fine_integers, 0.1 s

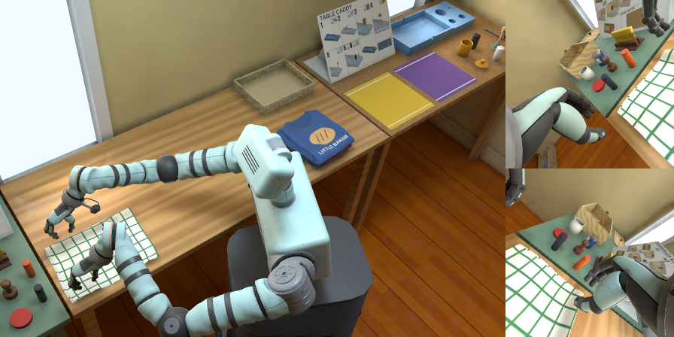R 690 -168 119, 2 3 -100, 94 34 3, 30, tips 13 18 104, 18 61 105, 3 61 105. L 621 15 119, 3 0 -100, -96 -29 -3, 29, tips 13 -18 105, 18 -60 105, 3 -60 105. Base. Camera 387 889 1491, -17 -66 -73, -98 19 6
69040,-16764,11918,-18099,-25657,-541,3014,1258,1797,10427,1769,6052,10493,323,6091,10524,62072,1500,11913,-25070,18676,-385,2946,1264,-1836,10466,1790,-6037,10538,318,-6046,10529,0,0,0

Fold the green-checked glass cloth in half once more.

70784,-17453,10479,-17924,-25868,-493,2983,1272,1792,10424,1765,6058,10491,319,6084,10478,63726,189,10495,-25250,18461,-500,2943,1278,-1828,10458,1793,-6031,10540,312,-6114,10535,0,-9,2
